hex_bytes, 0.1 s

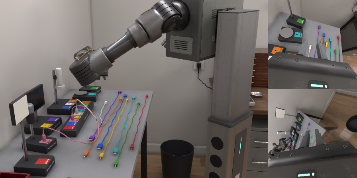R 191 324 1932, -69 71 9, 64 56 53, 20. L -190 451 1616, 10 61 79, 99 0 -12, 32. Base. Camera 625, 0 31 95, 100 2 0

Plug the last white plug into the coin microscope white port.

8417BF7E08387CC5D5D2072B80B8E47F981A7FDB66800800800
